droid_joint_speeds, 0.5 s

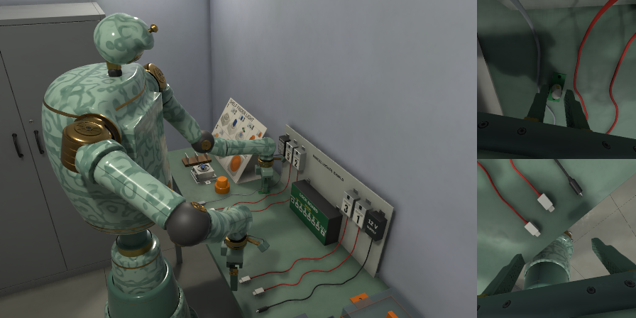R joints 75 31 -117 97 -131 68 -122, 382 -154 897, 0 0 -100, 0 -100 0, 110. L joints 32 8 27 51 23 -98 16, 459 420 828, 0 -1 -100, 22 -97 0, 27. Torso joints 483. Base. Camera 450 -973 1780, -7 86 -50, 100 9 1

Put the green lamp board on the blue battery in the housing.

[0.00, 0.00, 0.00, 0.00, 0.00, 0.00, 0.00, 0.00, 0.02, 0.03, -0.03, -0.12, -0.02, 0.12, -0.03, 0.76, 0.000, 0.000, 0.000, 0.000]
